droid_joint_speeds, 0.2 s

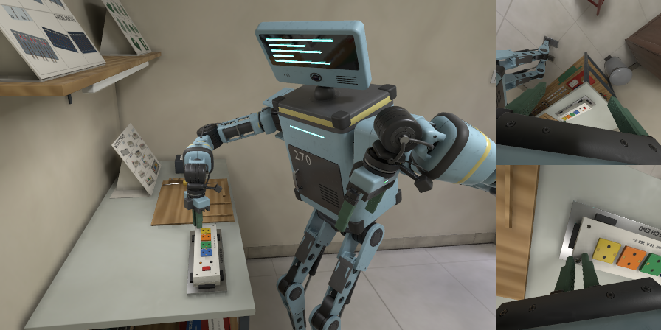R joints 84 45 -83 104 -110 83 -126, 455 -216 60, 0 0 -100, -10 100 0, 14. L joints 10 94 34 119 116 -99 -44, 341 401 363, 5 -25 -97, 98 18 0, 110. Torso joints 463. Base. Camera 881 819 715, -49 -79 -35, -85 52 2

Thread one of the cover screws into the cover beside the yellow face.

[0.11, 0.01, -0.15, 0.00, 0.05, -0.08, -1.63, 0.87, 0.00, 0.00, 0.00, 0.00, 0.00, 0.00, 0.00, 0.00, 0.000, 0.000, 0.000, 0.00]
